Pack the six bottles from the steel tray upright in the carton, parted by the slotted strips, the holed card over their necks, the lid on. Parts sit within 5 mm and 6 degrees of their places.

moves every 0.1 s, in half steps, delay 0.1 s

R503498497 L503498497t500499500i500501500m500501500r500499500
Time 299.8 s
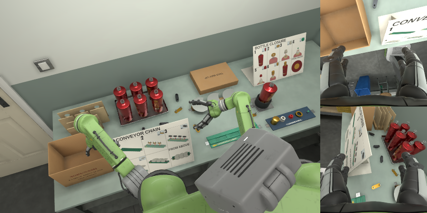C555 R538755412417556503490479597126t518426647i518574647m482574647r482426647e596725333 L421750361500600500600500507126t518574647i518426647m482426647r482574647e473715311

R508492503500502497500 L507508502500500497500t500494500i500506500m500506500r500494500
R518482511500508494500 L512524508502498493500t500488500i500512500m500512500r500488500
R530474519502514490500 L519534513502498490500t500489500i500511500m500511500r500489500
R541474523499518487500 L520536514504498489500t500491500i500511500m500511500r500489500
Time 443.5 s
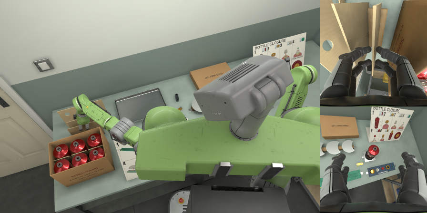C555 R650719443516575564595471510126t518426647i518574647m482574647r482426647e610711343 L372783415468595503532514406008t518512646i518487646m482488646r482511647e454716367

Lt500496500i500504500r500495500
Lt500501500i500504500m500499500r500495500
Lt500501500i500504501r500499500
L502498499t500497499i500503499m500505498r500496498
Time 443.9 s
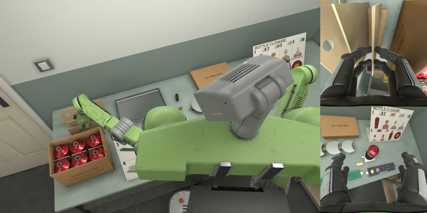C555 R650719443516575564595471510126t518426647i518574647m482574647r482426647e610711343 L372783415468595503532514406003t518510647i518491647m482489647r482507647e454716367

Lt500491497i500510495m500513495r500489494
Lt500487494i500516490m500520491r500481490
Lt500486493i500518490m500521490r500480489
Lt500487494
Lr500481490
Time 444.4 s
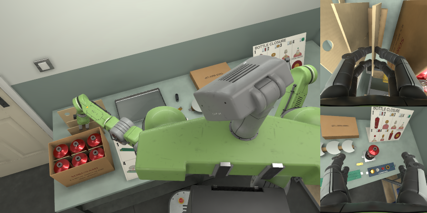C555 R650719443516575564595471510126t518426647i518574647m482574647r482426647e610711343 L372783415468595503532514406000t518507646i518493646m482491646r482506646e454716367

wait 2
L502484499
L502466499
L502442499
L503422497
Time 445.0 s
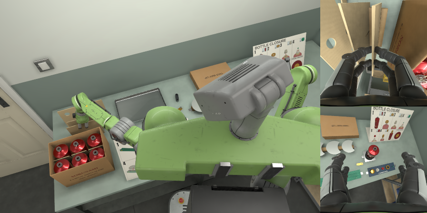C555 R649719443516575564595471510126t518426647i518574647m482574647r482426647e610711343 L372779415468595503532514406000t518507646i518493646m482491646r482506646e454715367

L503398497
L502382496
L502376493499504498500e490458506
L504374489497510497500e484458506
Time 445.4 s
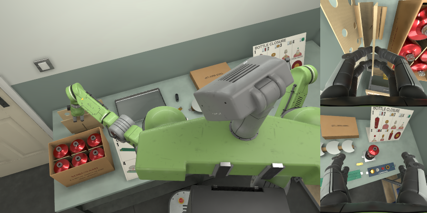C555 R650719443516575564595471510126t518426647i518574647m482574647r482426647e610711343 L372757415468595504531514406000t518507646i518493646m482492646r482506646e454710367

L507376481495520497500
L509380471492528494500
L513396460491540492500
L516414452489548491500
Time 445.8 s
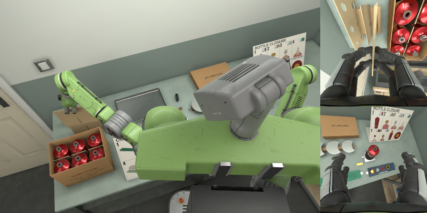C555 R650719443516575564595471510126t518426647i518574647m482574647r482426647e610711343 L374733411471596505516510402000t518507646i518493646m482492646r482506646e452701367

L518444447489554491500
L518466447489556491500
L518486447491556492500i500517492
L518494447493556492500
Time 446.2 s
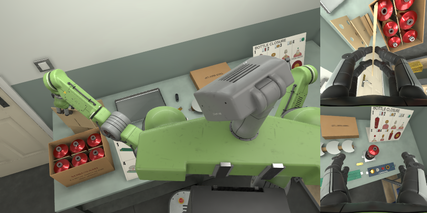C555 R650719443516575564595471510126t518426647i518574647m482574647r482426647e610711343 L377723401478597508478503402000t518507646i518493646m482492646r482506646e451695362

L518498447496558493500
Re500502500 L518498445496558493500e505492466
L518500445496558495500
L519500446500558497500
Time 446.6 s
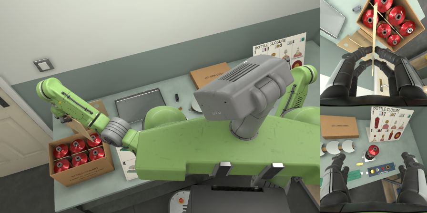C555 R649719443516575564595471510126t518426647i518574647m482574647r482426647e610711344 L381722391487598512441502419000t518507646i518493646m482492646r482506646e451695355

L519500449502558499500
L518498450502554499500
L516500457502548499500
L514502464503538500500
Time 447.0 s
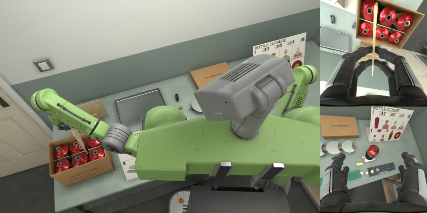C555 R650719443516575564595471510126t518426647i518574647m482574647r482426647e610711344 L384722381493598518414503449000t518507646i518493646m482492646r482506646e453696348

L510514472503528500500
L507526481502518499500
L505520490
hold
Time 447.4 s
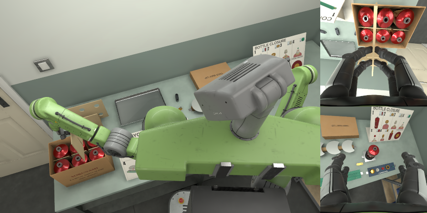C555 R650719443516575564595471510126t518426647i518574647m482574647r482426647e610711344 L386726377497598520406504465000t518507646i518493646m482492646r482506646e455698344

L503498497500500500500
L503498497
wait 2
L502514499
L501528502501498502500e507520499
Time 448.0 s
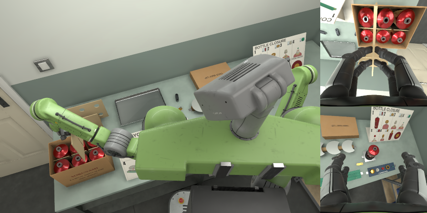C555 R650719443516575564595471510126t518426647i518574647m482574647r482426647e610711344 L386727377497598520406504465000t518507646i518493646m482492646r482506646e455699344

L501530507e508518501
L498518510504498502500t500487493i500516492e506510500
L501514507507500502500
L502510499508500503500
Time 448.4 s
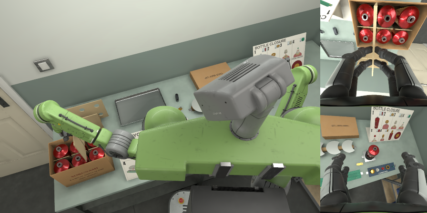C555 R650719443516575564595471510126t518426647i518574647m482574647r482426647e610712344 L385733379496598522407504464000t518507646i518493646m482492646r482506646e456702344

L505510490510500505500
L507510483512500505500
L509512479515500505500
L507514481514500504500
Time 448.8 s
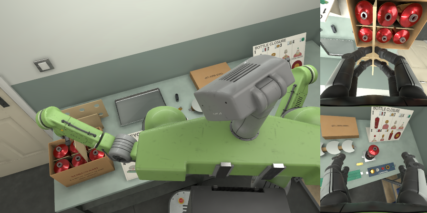C555 R650719443516575564595471510126t518426647i518574647m482574647r482426647e610712344 L386735377493596528406504465000t519507646i518492646m482492646r482506646e458706342

L507520486508500503500
L505526493
L502530499
L502536499499500498500t500488494i500516493m500520489
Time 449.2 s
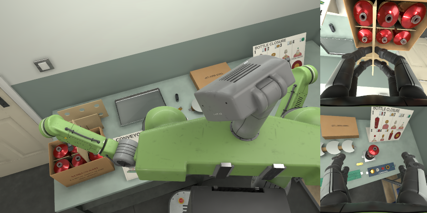C555 R650719443516575564595471510126t518426647i518574647m482574647r482426647e610712344 L387740375492594533406504465000t519507646i518492646m482492646r482506646e461711339

L502544499
L502552499
L502560499
L502564499
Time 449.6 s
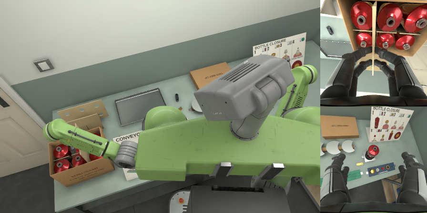C555 R650719443516575564595471510126t518426647i518574647m482574647r482426647e610712344 L387750375493594532406504465000t519507646i518492646m482492646r482506646e462716339

L502560499
L502552499
L502544499
L502542499
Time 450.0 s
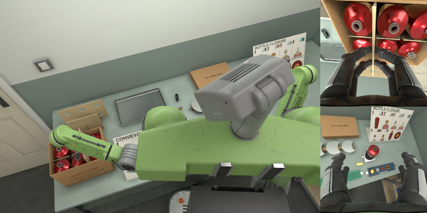C555 R650719443516575564595471510126t518426647i518574647m482574647r482426647e610712344 L387762375493594532406505465000t519507646i518492646m482492646r482506646e464722339

L503546497
L503554497
L502554499
L502546499
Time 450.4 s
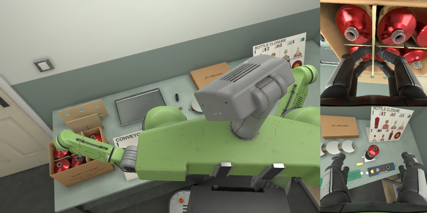C555 R650719443516575564595471510126t518426647i518574647m482574647r482426647e610712344 L387773375493594532406505465000t519507646i518492646m482492646r482506646e466726338

L502526499
hold
hold
hold
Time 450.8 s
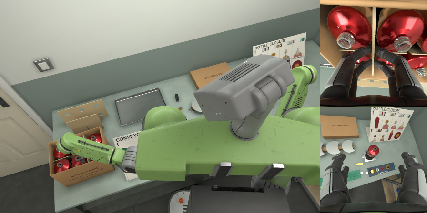C555 R650719443516575564595471510126t518426647i518574647m482574647r482426647e610712344 L387778375493594532406504465000t519507646i518492646m482492646r482506646e466728338

Lt500494497i500508497m500511495r500489495
Lt500499500i500501500m500501500r500499500
Lt500501500i500499500m500499500r500501500
L500496497t500501500i500498500m500499500r500501500
L502484496t500502499m500498499r500502499
L502466499t500502499i500498499m500498499r500502499
L503446500500498500500t500507500i500494500m500494500r500508500
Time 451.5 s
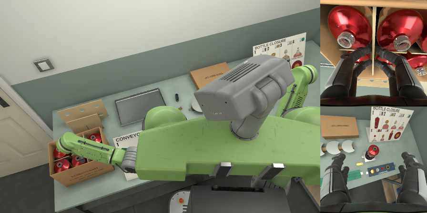C555 R650719443516575564595471510126t518426647i518574647m482574647r482426647e610712344 L387776375492594532406504465003t519509646i518490646m482490646r482509647e466728338

L501432504499494498500t500506501
L496436514497486497500i500495501
L491450529495476494500t500502501
L484470546495462491500m500499500
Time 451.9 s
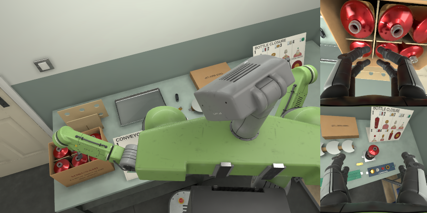C555 R650719443516575564595471510126t518426647i518574647m482574647r482426647e610712344 L387764377491595531408504460015t519516646i518484646m482484646r482516647e465723339

L479486561495450491500t500501500
L475498572493440492500
L474498580495434494500
L474496580497430497500
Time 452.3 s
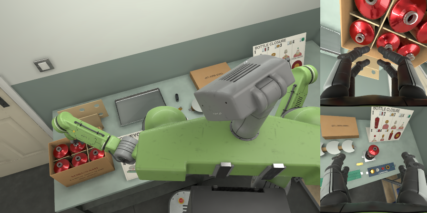C555 R650719443516575564595471510126t518426647i518574647m482574647r482426647e610712344 L382761388488597523427507432017t519517647i518483647m482483646r482517647e459718347

L474496580499430498500
L476496579500430503500
L474498580502430506500
L474504580505432506500
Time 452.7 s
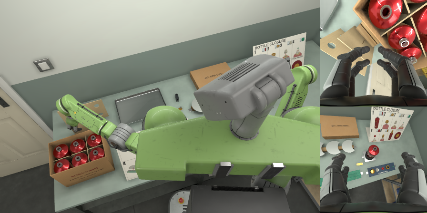C555 R650719443516575564595471510126t518426647i518574647m482574647r482426647e610712344 L376761405481597513469507405017t519517646i518483647m482483646r482517647e454711359

L475512578508434509500
L480532568508442509500
L483548554508454509500
L489550536508468509500
